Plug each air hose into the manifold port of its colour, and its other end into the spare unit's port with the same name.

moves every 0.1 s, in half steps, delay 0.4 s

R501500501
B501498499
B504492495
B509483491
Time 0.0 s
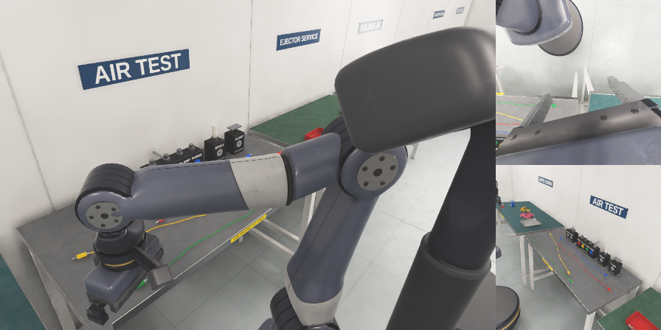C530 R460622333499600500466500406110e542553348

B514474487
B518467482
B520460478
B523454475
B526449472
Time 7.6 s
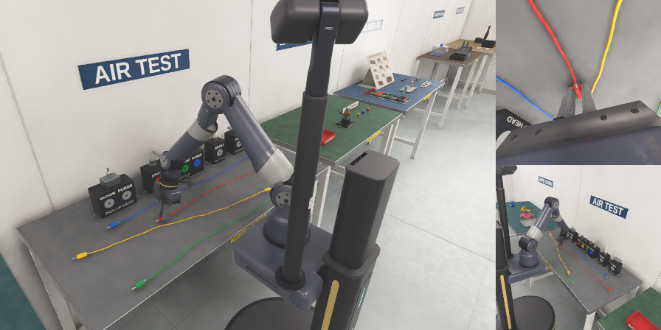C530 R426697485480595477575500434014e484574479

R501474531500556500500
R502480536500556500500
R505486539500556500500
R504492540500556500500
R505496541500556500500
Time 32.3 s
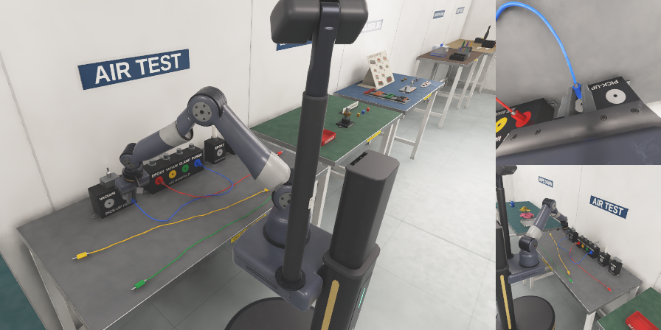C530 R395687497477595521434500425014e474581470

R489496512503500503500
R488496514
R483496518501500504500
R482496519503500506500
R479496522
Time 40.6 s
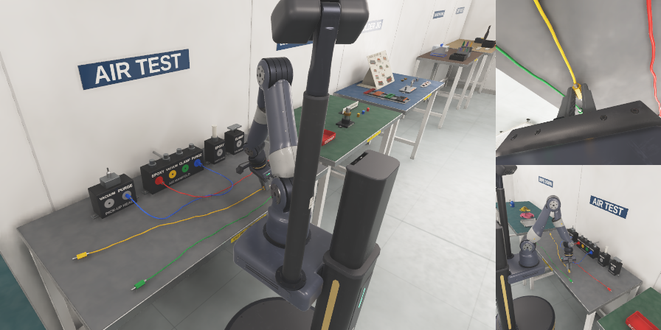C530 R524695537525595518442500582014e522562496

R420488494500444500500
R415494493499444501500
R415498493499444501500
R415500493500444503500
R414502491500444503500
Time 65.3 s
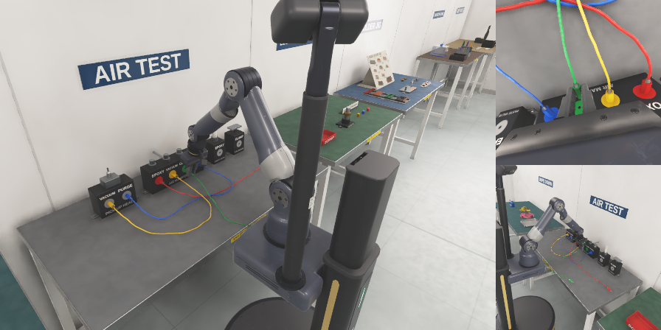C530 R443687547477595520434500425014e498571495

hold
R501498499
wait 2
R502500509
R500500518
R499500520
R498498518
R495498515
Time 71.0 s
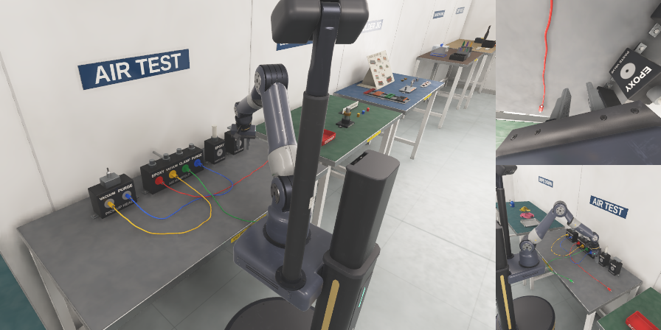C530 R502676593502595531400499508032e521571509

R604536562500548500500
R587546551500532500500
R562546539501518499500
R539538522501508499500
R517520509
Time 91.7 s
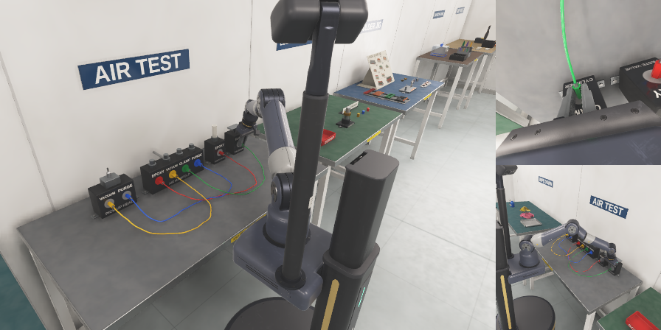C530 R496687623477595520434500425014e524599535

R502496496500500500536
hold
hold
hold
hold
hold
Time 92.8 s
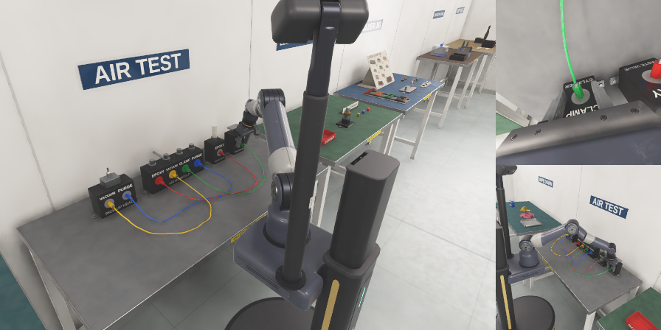C530 R496687623477595520434500425050e524599535

R522438480
R537422467
R551418455
R558424448
R558438448
R548456457
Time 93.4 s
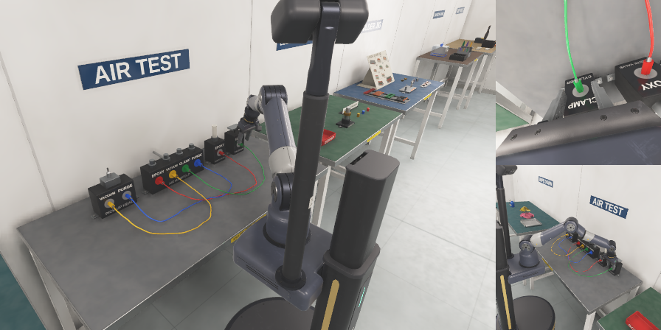C530 R499679620477595520434500425050e525593532

R533470471
R518484484
hold
R500500497
hold
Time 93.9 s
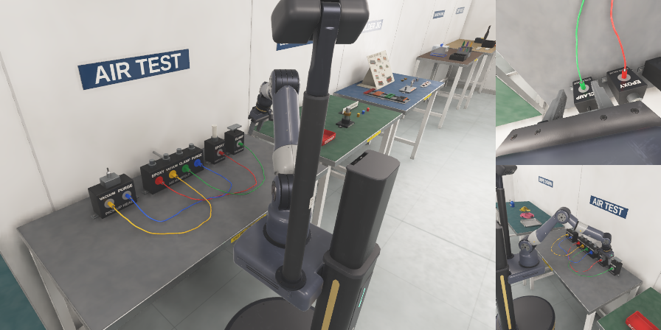C530 R512662609477595520434500425050e533576518

hold
hold
hold
hold
hold
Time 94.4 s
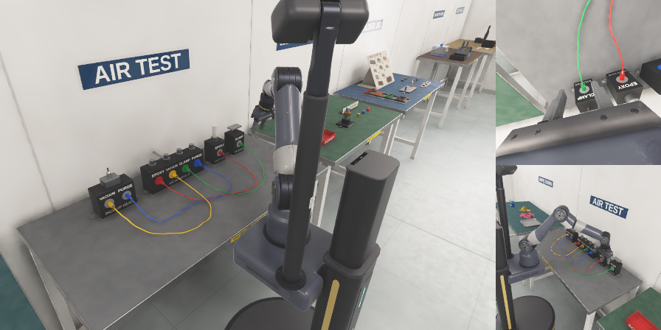C530 R515660606477595520434500425050e534574516

hold
hold
hold
hold
hold
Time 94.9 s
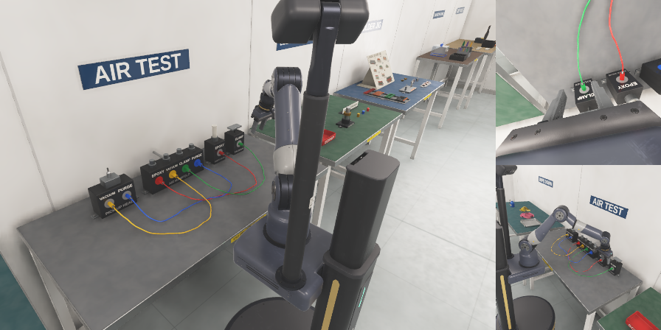C530 R515660606477595520434500425050e534574516

done
